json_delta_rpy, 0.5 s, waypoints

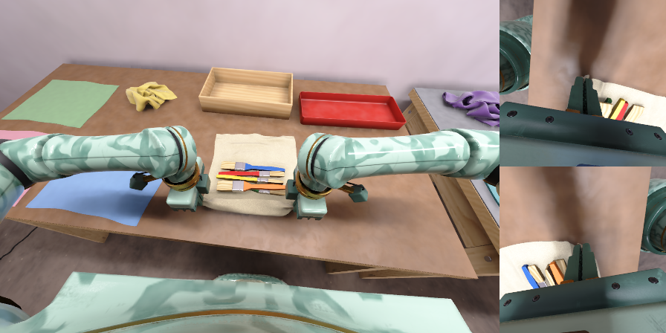R 336 -109 42, 0 -1 -100, -100 0 0, 2. L 338 149 42, 0 1 -100, 100 2 0, 3. Base. Camera 168 4 482, 54 3 -84, 6 -100 0

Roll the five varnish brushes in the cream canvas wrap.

{"right": {"position": {"x": -11.3, "y": -0.3, "z": -20.0}, "rotation": {"roll": 0.1, "pitch": 0.0, "yaw": 0.0}, "grip": 0.03}, "left": {"position": {"x": -12.1, "y": -0.4, "z": -20.1}, "grip": 0.03}, "base": {"forward": 0.1, "left": -0.1, "turn_left": 0.0}}
